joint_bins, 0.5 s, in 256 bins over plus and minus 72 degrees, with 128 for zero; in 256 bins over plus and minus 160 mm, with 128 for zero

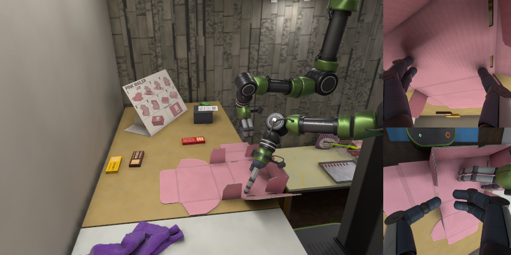R joints -6 1 100 -19 -104 -87, 466 -170 115, -3 36 -93, 3 93 36, 20, tips 0 -19 130, 12 18 130, -12 18 131. L joints -40 4 76 -43 -74 -65, 489 -20 19, 25 -18 -95, 52 85 -2, 122, tips 0 70 145, 12 -70 145, -12 -67 147. Torso joints 755. Base. Camera 809 766 643, -11 -90 -43, -99 14 -4

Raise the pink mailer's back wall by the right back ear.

126 163 67 120 138 133 39 128 128 128 128 128 128 128 128 128 128 128 128 128 128 128 240 128 128 128 128 128 128 128 128 128 128 128 128 128
